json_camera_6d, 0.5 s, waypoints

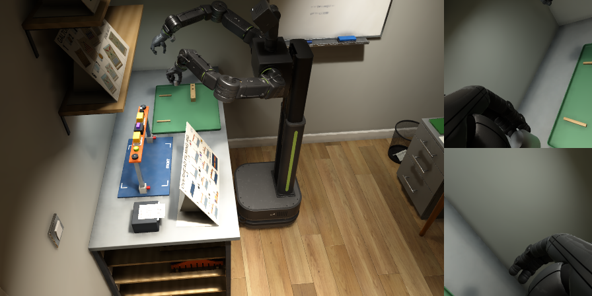R -357 -551 2090, 0 58 82, -100 7 -4, 34, tips 12 16 105, 20 63 106, 5 62 105, -8 33 56, -18 33 50. L -235 -334 1845, 2 72 69, 89 30 -33, 16, tips 12 -23 104, 20 -52 106, 5 -51 106, -9 -36 47, -18 -35 43. Base. Camera 1386, -2 -72 -69
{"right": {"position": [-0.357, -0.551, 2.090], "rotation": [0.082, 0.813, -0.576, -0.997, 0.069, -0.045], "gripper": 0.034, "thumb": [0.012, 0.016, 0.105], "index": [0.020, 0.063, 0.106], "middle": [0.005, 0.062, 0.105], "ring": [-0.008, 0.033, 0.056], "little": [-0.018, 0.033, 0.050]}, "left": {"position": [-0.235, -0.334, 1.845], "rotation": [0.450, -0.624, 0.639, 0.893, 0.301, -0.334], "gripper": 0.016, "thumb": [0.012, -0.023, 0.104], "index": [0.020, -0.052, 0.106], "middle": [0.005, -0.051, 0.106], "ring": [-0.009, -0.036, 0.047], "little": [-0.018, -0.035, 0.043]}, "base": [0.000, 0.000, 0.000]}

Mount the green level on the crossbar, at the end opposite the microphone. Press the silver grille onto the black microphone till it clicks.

{"right": {"position": [-0.357, -0.551, 2.089], "rotation": [0.082, 0.815, -0.574, -0.997, 0.069, -0.044], "gripper": 0.034, "thumb": [0.013, 0.016, 0.105], "index": [0.020, 0.063, 0.106], "middle": [0.005, 0.062, 0.105], "ring": [-0.008, 0.033, 0.056], "little": [-0.018, 0.033, 0.049]}, "left": {"position": [-0.235, -0.333, 1.845], "rotation": [0.450, -0.624, 0.638, 0.893, 0.302, -0.334], "gripper": 0.001, "thumb": [0.014, -0.037, 0.100], "index": [0.018, -0.041, 0.103], "middle": [0.006, -0.046, 0.103], "ring": [-0.009, -0.036, 0.047], "little": [-0.018, -0.035, 0.043]}, "base": [0.000, 0.001, 0.001]}
